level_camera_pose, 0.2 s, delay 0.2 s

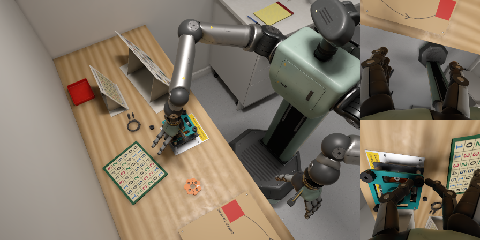R -67 1100 565, -4 100 -3, -77 -5 -64, 23, tips 0 -23 146, 23 103 128, 0 18 148, -23 103 129. L 368 946 255, 0 100 0, -60 0 80, 126, tips 0 76 145, 23 -74 147, 0 -74 147, -23 -74 147. Base. Camera 1222, -3 86 51, 100 4 0
R483775391496600497423495436023t500500500i500500500m500500500r500500500 L592736314500600500440500580126t500500500i500500500m500500500r500500500 B500500500

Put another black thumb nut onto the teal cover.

R483774391501600495509495401038t500491499m500509499r500501499
